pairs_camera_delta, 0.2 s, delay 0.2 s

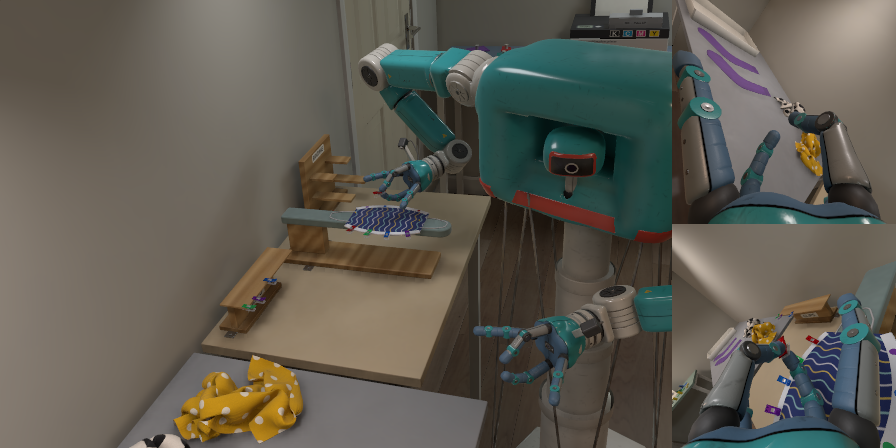R 115 -78 1756, -85 42 -31, 17 79 59, 0, tips 0 -7 122, 75 0 122, 0 6 121, -81 0 120. L 261 216 1109, -89 36 -28, -19 -85 -49, 18, tips 0 16 123, 95 0 110, 0 -16 123, -96 0 109. Base. Camera 988, -10 -87 -48

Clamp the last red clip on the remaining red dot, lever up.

R: position x=+97 y=-35 z=+61 rotation rx=-3.2 ry=-13.2 rz=-5.8 thumb thumb_x=+0 thumb_y=+22 thumb_z=-17 index index_x=+0 index_y=+0 index_z=+0 middle middle_x=+0 middle_y=-28 middle_z=-24 ring ring_x=-4 ring_y=+0 ring_z=-3 | L: position x=+0 y=+0 z=+0 grip=+1 thumb thumb_x=+0 thumb_y=+0 thumb_z=+0 index index_x=+2 index_y=+0 index_z=-2 middle middle_x=+0 middle_y=+0 middle_z=+0 ring ring_x=+0 ring_y=+0 ring_z=+0 | base forward=+0 left=+0 turn_left=+0.0
